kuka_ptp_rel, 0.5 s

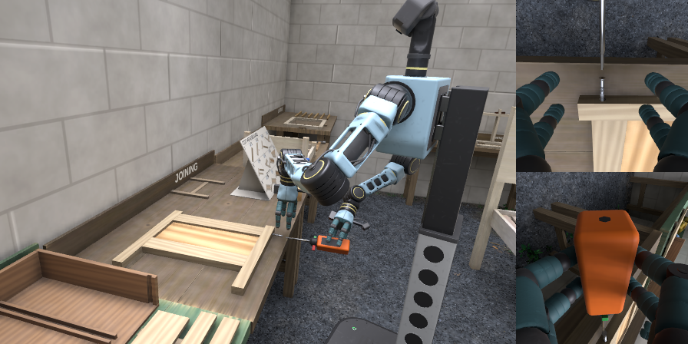R joints -1 16 -67 91 50 -30 -65, 189 162 789, -3 83 -56, -18 54 82, 34, tips 18 -23 129, 19 27 131, -19 27 131, -19 -23 129. L joints 15 51 -45 118 45 -89 -22, 351 220 859, 0 0 -100, -32 95 0, 79, tips 18 48 131, 19 -48 131, -19 -48 131, -19 48 131. Torso joints 796. Base. Camera -151 1181 1376, 52 -80 -31, -83 -56 4

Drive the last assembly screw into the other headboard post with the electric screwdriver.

R: GRIP(19.4)
L: PTP_REL {A1 -1.28, A2 -4.75, A3 6.11, A4 -5.18, A5 -2.63, A6 -2.25, A7 24.43}
L: GRIP(79.8)
